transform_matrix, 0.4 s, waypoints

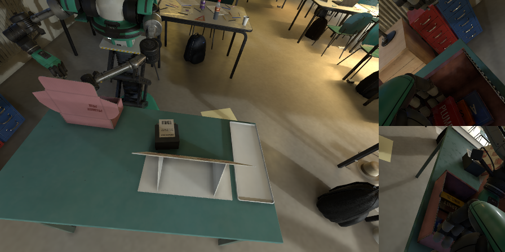R 457 -172 940, 1 0 -100, 17 98 0, 10, tips 15 34 125, 21 60 125, 4 59 125, -12 61 121, -28 62 109. L 564 -50 834, -1 0 -100, -1 100 0, 55, tips 16 -13 125, 21 -83 126, 4 -83 125, -13 -77 122, -27 -79 109. Base. Camera 1165 471 1557, -62 6 -78, -7 99 13
right matrix: -0.985 0.173 0.005 0.457 0.173 0.985 -0.002 -0.172 -0.006 -0.001 -1.000 0.940; gripper: 0.010; thumb: 0.015 0.034 0.125; index: 0.021 0.060 0.125; middle: 0.004 0.059 0.125; ring: -0.012 0.061 0.121; little: -0.028 0.062 0.109
left matrix: -1.000 -0.007 -0.006 0.564 -0.007 1.000 0.001 -0.050 0.006 0.001 -1.000 0.834; gripper: 0.055; thumb: 0.016 -0.013 0.125; index: 0.021 -0.083 0.126; middle: 0.004 -0.083 0.125; ring: -0.013 -0.077 0.122; little: -0.027 -0.079 0.109
base: 0.000 0.000 0.000

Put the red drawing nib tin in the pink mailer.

right matrix: -0.985 0.173 0.005 0.456 0.173 0.985 -0.002 -0.172 -0.006 -0.001 -1.000 0.941; little: -0.028 0.063 0.109
left matrix: -1.000 -0.009 0.000 0.564 -0.009 1.000 0.000 -0.050 0.000 0.000 -1.000 0.824; gripper: 0.041; thumb: 0.016 -0.018 0.125; index: 0.021 -0.080 0.126; middle: 0.004 -0.081 0.125; ring: -0.013 -0.078 0.122; little: -0.027 -0.080 0.109
